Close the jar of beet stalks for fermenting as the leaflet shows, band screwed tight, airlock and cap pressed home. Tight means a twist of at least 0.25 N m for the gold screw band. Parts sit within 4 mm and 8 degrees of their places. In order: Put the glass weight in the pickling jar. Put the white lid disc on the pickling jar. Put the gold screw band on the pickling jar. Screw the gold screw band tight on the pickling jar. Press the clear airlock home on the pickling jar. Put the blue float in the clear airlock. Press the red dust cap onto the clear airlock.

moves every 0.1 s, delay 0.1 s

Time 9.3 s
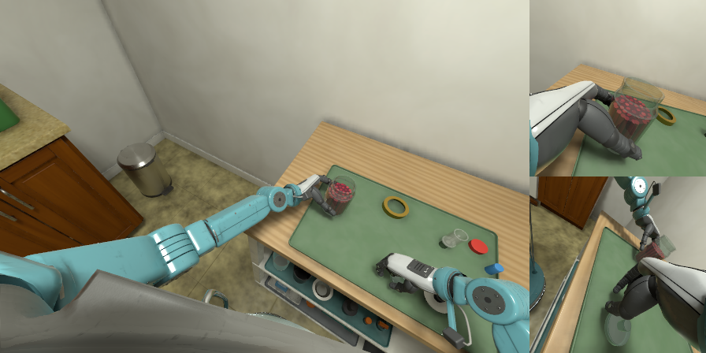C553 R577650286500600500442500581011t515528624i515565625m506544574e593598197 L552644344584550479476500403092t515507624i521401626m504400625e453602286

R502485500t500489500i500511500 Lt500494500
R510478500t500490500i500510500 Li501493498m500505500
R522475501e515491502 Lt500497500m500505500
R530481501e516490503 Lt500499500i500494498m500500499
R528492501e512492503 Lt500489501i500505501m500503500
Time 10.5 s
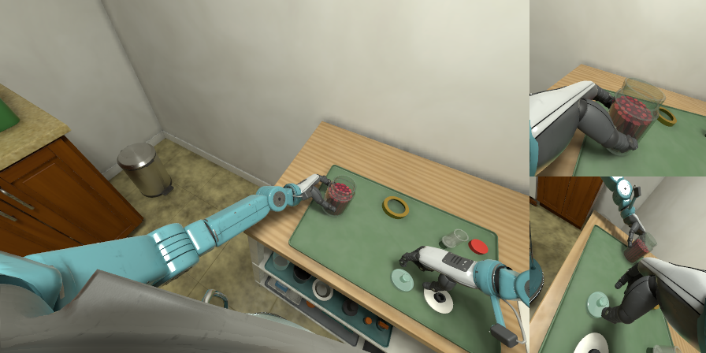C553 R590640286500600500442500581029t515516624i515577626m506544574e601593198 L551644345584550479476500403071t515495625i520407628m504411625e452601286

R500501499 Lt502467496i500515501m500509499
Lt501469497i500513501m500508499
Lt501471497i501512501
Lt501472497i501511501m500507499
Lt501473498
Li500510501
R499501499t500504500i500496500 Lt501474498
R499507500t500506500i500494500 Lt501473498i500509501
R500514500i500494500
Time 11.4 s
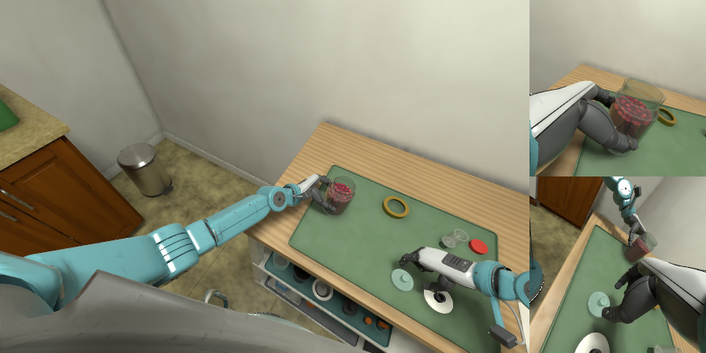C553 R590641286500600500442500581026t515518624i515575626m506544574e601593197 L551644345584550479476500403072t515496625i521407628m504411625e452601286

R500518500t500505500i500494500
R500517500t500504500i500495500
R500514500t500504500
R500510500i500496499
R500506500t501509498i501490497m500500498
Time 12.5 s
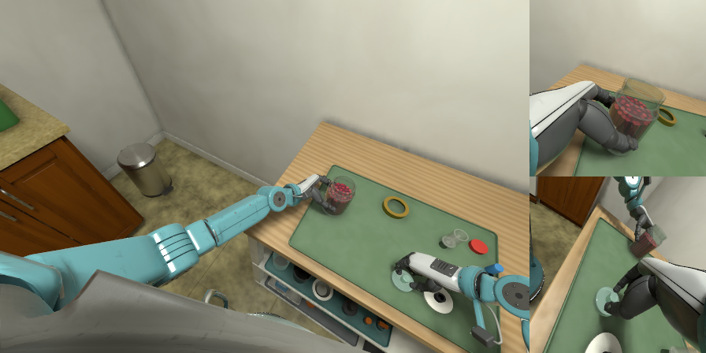C553 R590650286500600500442500581013t515527625i515567626m506544574e598595198 L551644344584550479476500403072t515496625i521407628m504411625e452601286

Rt500506500i501494500
Rt499500500i500494500
Rt500503499i500496499
Rt501508497i501492497m500500498
Rt501513496i501490496m500500497
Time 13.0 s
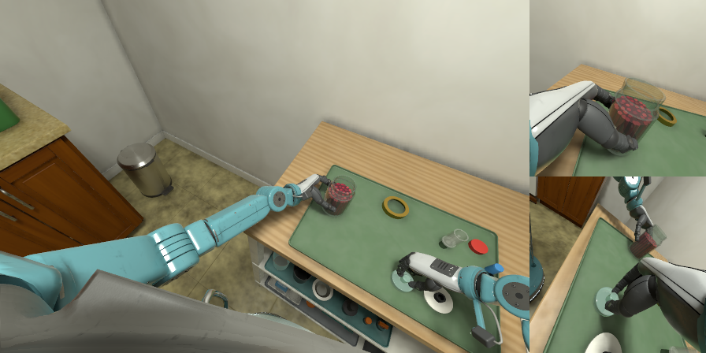C553 R590650286500600500442500581007t515530625i516561626m506544574e598595198 L551644344584550479476500403072t515496625i521407628m504411625e452601286

Rt501512497m500500497
Ri502490497m500500497
Rm500500497
Rm500500497
hold
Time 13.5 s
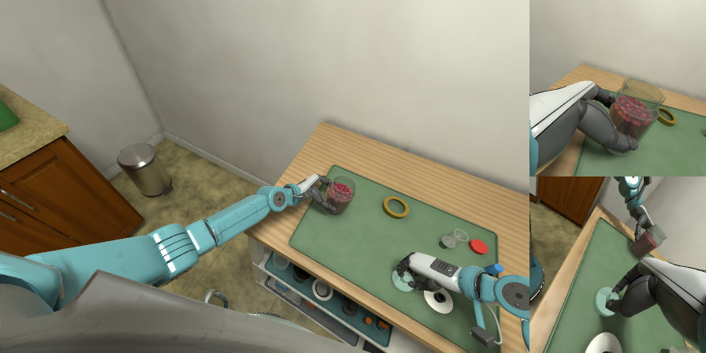C553 R590650286500600500442500581005t515532624i516560626m506544570e598595198 L551644344584550479476500403072t515496625i521407628m504411625e452601286

Rm500500497
R500497500
R500488500
R499476501m500500497
R496464507
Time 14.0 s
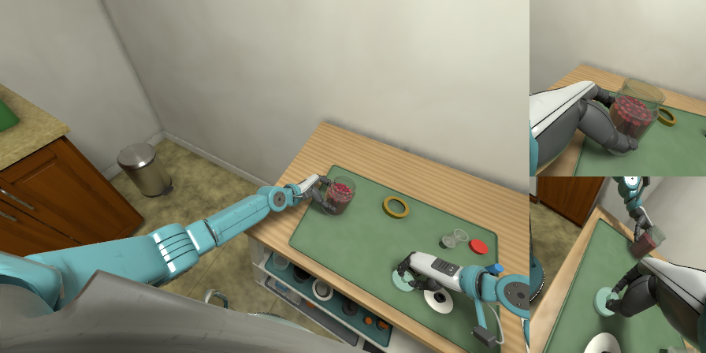C553 R590648286500600500442500581005t515532624i516560626m507544566e599595198 L551644344584550479476500403072t515496625i521407628m504411625e452601286

R492458514e510498515
R486458523m500501498e508502527
R481463530e506505537
R478470536e502506545
R476475539e497506549
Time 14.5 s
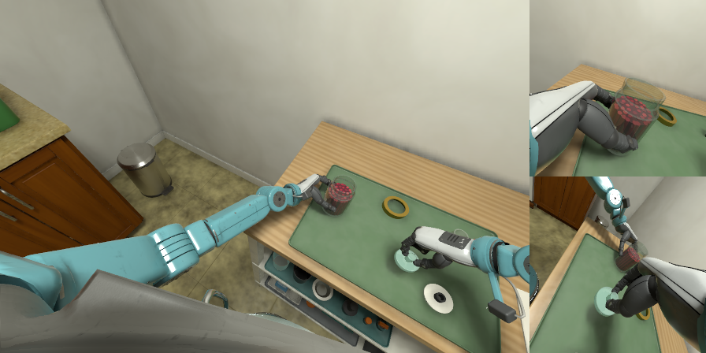C553 R584628295500600500442500581006t515532624i516560626m507545563e603594208 L551644344584550479476500403072t515496625i521407628m504411625e452602285

R475478541e493505551
R474480541e490503552
R474481541e487501551
R475481541e484497550
R475482542
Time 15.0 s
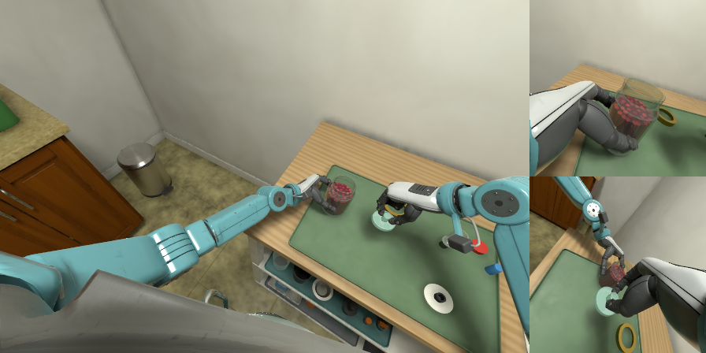C553 R571617317500600499442500581006t515532624i516560626m507545562e599596235 L551644344584550479476500403072t515496625i521407628m504411625e452602285

R474483542
R474487541
R475493539
R482505530
R489514518
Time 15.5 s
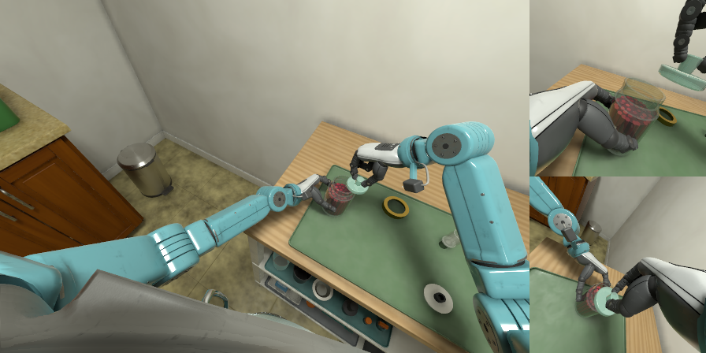C553 R558610338500600499442501581006t515532624i516560626m507545562e589592258 L552644344584550479476500403072t515496625i521407628m504411625e453601286

R495512507
hold
Li501508501m499506500
R501500500
hold
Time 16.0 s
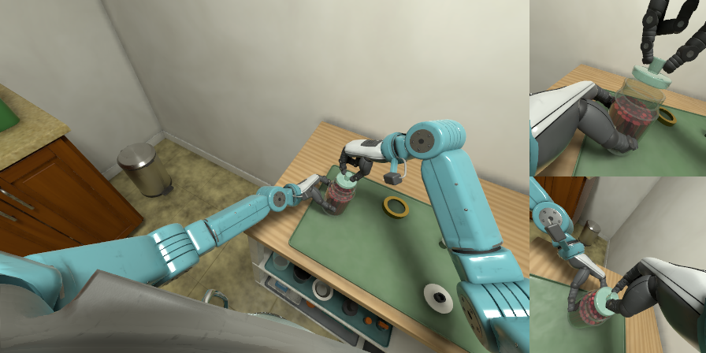C553 R555614344500600500442500581006t515532624i516560626m507545562e586592261 L552644344584550479476500403072t515495625i521406628m504410626e452602286

hold
hold
R500507499
R500514499
R500517499
R500517499
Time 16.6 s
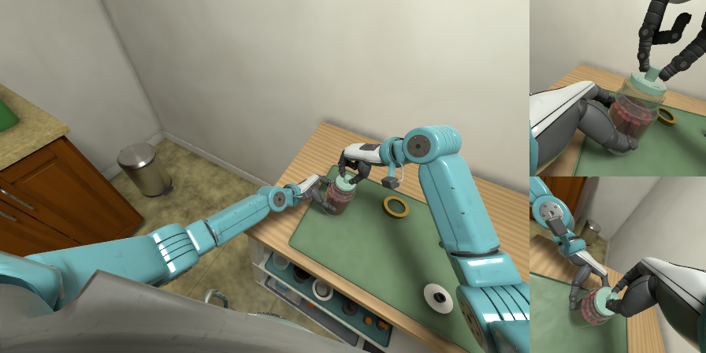C553 R555617343500600500442500581006t515532624i516560626m507545562e586593260 L551644344584550479476500403072t515495625i521406628m504410626e452602286

R499517499t502510497
R500516500
R500513500 Li500509501m500507499
R500510500
R500506500
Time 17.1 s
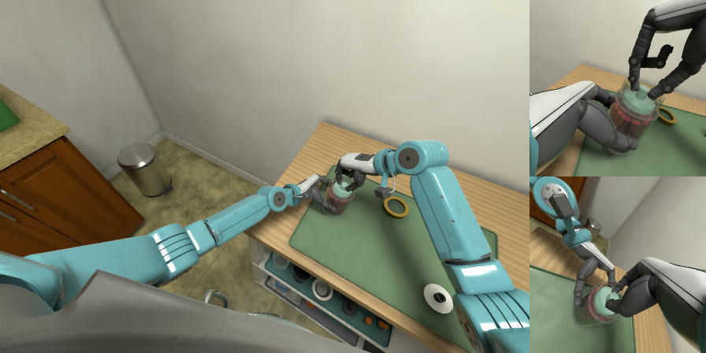C553 R555626343500600500442500581006t516532624i516560626m507545562e585595258 L552644344584550479476500403072t515495625i521406628m504410625e452602286

hold
hold
hold
Rt501505499i501495499
Rt500500501i500499500
Rt500499500i500501500
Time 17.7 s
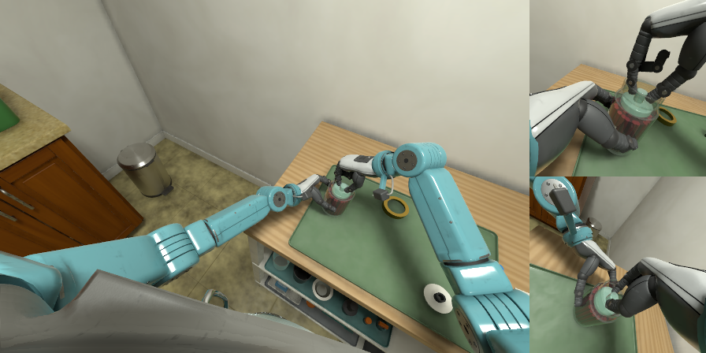C553 R555627343500600500442500581006t516532624i516561626m507545562e585595257 L552644344584550479476500403072t515495625i521406628m504410625e452602286

Rt500499500i500501500
Rt500498499i500502499
hold
Ri499503500
Rt500497500
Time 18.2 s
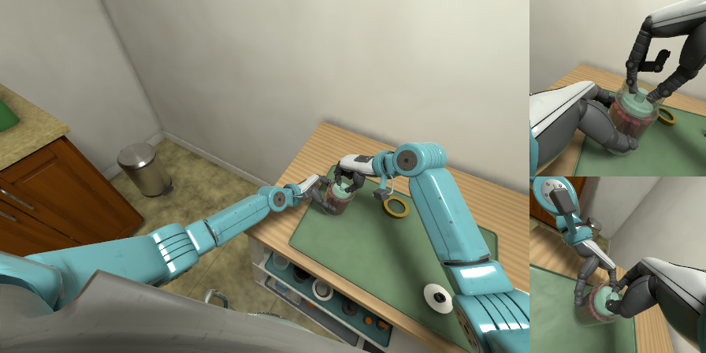C553 R555626343500600500442500581007t516531624i517561625m507545562e585595257 L551644344584550479476500403072t515495625i521406628m504410625e452602286

R499496500t500496501i499504501
R499488500i499504501
R500481500i500504501
R501479500t500501500i500501500m500500502
R500484500m500499507
